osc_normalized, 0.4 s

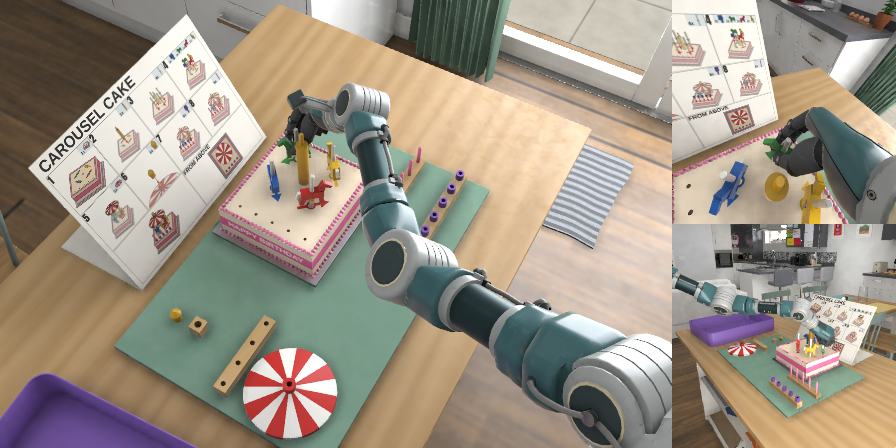R 65 -892 128, 44 -10 -89, -31 -95 -5, 9, tips 15 35 125, 24 59 126, 7 59 126, -10 43 56, -22 42 51. Base. Camera 428 -89 1143, -28 -49 -82, -87 49 0

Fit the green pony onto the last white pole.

[-0.001, 0.002, -0.016, 0.000, 0.000, 0.000, 1.00, -0.007, -0.005, -0.005, 0.000, 0.000, 0.000, 0.000, 0.000, 0.000, 0.000, 0.000, 0.000, 0.000, 0.000, 0.000, 0.000, 0.000, 0.000]
